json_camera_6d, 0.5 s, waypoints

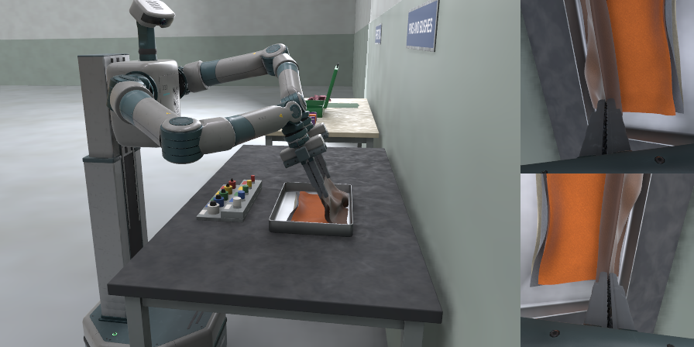R 186 60 1364, 43 89 17, 89 -38 -27, 2. L 221 5 1554, 43 88 17, -88 38 27, 2. Base. Camera 534, -1 -96 -28
{"right": {"position": [0.186, 0.060, 1.364], "rotation": [0.177, -0.268, 0.947, 0.885, -0.377, -0.273], "gripper": 0.002}, "left": {"position": [0.221, 0.005, 1.554], "rotation": [-0.174, 0.270, -0.947, -0.884, 0.381, 0.271], "gripper": 0.002}, "base": [0.000, 0.000, 0.000]}

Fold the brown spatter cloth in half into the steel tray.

{"right": {"position": [0.136, 0.098, 1.385], "rotation": [0.170, -0.269, 0.948, 0.825, -0.487, -0.286], "gripper": 0.001}, "left": {"position": [0.170, 0.043, 1.574], "rotation": [-0.174, 0.270, -0.947, -0.825, 0.485, 0.290], "gripper": 0.001}, "base": [0.000, 0.000, 0.000]}
